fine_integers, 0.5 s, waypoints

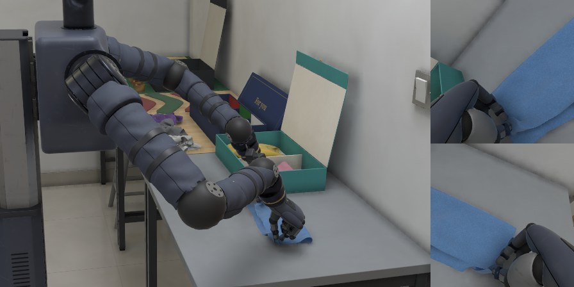R 519 -143 821, -15 29 -95, 98 -8 -18, 0, tips 16 40 123, 17 55 124, 7 44 65, -10 42 58, -22 41 53. L 552 98 822, -13 10 -99, -99 8 14, 0, tips 16 -40 123, 16 -55 124, 7 -45 65, -10 -42 58, -21 -41 53. Base. Camera -38 -1567 1556, 25 92 -31, 97 -25 2
51923,-14261,82083,-21013,-18782,-1171,0,1599,3996,12333,1655,5487,12411,692,4409,6459,-1037,4201,5802,-2192,4105,5275,55187,9802,82228,20933,-22904,-2608,0,1613,-4036,12306,1635,-5521,12395,666,-4481,6454,-966,-4185,5771,-2137,-4059,5279,0,0,0

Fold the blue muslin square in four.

52114,-14279,84155,-20791,-18449,-656,0,1594,4271,12242,1737,5187,12310,688,4410,6472,-1048,4203,5797,-2103,4092,5203,55190,9925,84108,20454,-22468,-3309,0,1562,-4288,12223,1679,-5336,12355,662,-4485,6471,-974,-4179,5745,-2102,-4061,5301,0,-4,-1
